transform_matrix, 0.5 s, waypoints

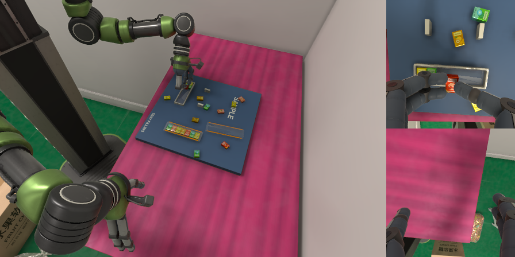R 647 -96 148, 15 7 -99, 58 -81 3, 126, tips 0 -75 146, 12 74 147, -12 74 147. L 391 388 62, 14 6 -99, 32 -95 -2, 9, tips 0 13 128, 12 -13 130, -12 -13 130. Base. Camera 833 -123 716, -35 46 -82, 76 65 4
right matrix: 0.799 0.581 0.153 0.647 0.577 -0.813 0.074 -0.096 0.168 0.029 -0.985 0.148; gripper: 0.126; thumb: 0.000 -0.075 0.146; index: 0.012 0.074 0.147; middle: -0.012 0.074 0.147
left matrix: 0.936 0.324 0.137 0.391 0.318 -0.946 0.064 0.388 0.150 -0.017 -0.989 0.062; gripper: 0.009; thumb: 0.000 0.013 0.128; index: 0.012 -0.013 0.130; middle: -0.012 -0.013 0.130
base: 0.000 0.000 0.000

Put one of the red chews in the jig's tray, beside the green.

right matrix: 0.799 0.581 0.153 0.646 0.577 -0.813 0.073 -0.095 0.167 0.030 -0.986 0.149
left matrix: 0.938 0.345 0.002 0.385 0.345 -0.938 0.004 0.405 0.003 -0.003 -1.000 0.049; gripper: 0.000; thumb: 0.000 0.009 0.126; index: 0.012 -0.009 0.128; middle: -0.012 -0.009 0.128
